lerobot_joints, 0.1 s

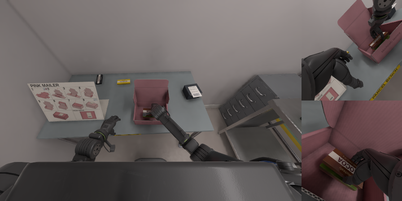R joints 12 7 -41 90 -8 -64 48, 476 -14 60, -1 10 -99, 100 0 -1, 49, tips 12 10 104, 18 72 105, 3 72 105, -11 72 102, -23 68 92. L joints -40 13 2 139 15 -46 -4, 326 200 162, 27 -6 -96, -94 20 -28, 70, tips 12 2 104, 17 -80 106, 3 -81 106, -11 -81 102, -23 -79 90. Torso joints 927. Base. Head 0 56. Camera 123 0 735, 56 0 -83, 0 -100 0
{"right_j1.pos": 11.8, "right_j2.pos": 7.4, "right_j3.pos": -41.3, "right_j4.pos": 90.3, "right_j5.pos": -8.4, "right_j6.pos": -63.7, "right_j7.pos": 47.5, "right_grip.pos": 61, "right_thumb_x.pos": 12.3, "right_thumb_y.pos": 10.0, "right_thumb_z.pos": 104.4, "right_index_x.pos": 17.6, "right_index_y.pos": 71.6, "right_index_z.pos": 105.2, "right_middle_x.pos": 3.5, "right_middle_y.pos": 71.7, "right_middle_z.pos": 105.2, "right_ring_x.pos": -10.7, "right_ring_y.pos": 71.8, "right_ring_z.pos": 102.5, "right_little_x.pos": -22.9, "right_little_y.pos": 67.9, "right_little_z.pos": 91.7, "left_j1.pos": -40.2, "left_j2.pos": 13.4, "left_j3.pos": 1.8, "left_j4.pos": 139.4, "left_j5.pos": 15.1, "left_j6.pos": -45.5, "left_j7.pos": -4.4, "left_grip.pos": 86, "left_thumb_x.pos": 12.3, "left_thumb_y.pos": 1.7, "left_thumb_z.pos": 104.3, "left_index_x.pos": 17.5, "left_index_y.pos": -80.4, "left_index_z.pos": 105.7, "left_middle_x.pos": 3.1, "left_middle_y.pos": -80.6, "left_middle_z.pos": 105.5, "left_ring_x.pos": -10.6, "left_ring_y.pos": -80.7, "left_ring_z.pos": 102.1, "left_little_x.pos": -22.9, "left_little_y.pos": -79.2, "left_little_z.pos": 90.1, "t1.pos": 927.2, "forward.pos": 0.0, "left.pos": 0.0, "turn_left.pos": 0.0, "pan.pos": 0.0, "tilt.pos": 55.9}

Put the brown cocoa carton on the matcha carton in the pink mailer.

{"right_j1.pos": 11.9, "right_j2.pos": 7.8, "right_j3.pos": -41.9, "right_j4.pos": 88.6, "right_j5.pos": -8.5, "right_j6.pos": -61.8, "right_j7.pos": 48.6, "right_grip.pos": 43, "right_thumb_x.pos": 13.6, "right_thumb_y.pos": 33.9, "right_thumb_z.pos": 100.2, "right_index_x.pos": 17.4, "right_index_y.pos": 58.1, "right_index_z.pos": 104.2, "right_middle_x.pos": 3.6, "right_middle_y.pos": 64.2, "right_middle_z.pos": 104.2, "right_ring_x.pos": -10.5, "right_ring_y.pos": 69.6, "right_ring_z.pos": 101.9, "right_little_x.pos": -22.9, "right_little_y.pos": 67.4, "right_little_z.pos": 91.7, "left_j1.pos": -40.2, "left_j2.pos": 13.4, "left_j3.pos": 1.8, "left_j4.pos": 139.5, "left_j5.pos": 15.1, "left_j6.pos": -45.6, "left_j7.pos": -4.3, "left_grip.pos": 86, "left_thumb_x.pos": 12.3, "left_thumb_y.pos": 1.6, "left_thumb_z.pos": 104.3, "left_index_x.pos": 17.4, "left_index_y.pos": -80.5, "left_index_z.pos": 105.6, "left_middle_x.pos": 3.1, "left_middle_y.pos": -81.5, "left_middle_z.pos": 105.5, "left_ring_x.pos": -10.6, "left_ring_y.pos": -80.8, "left_ring_z.pos": 102.1, "left_little_x.pos": -23.3, "left_little_y.pos": -80.9, "left_little_z.pos": 89.2, "t1.pos": 927.1, "forward.pos": 0.1, "left.pos": 0.1, "turn_left.pos": 0.0, "pan.pos": 0.0, "tilt.pos": 55.9}
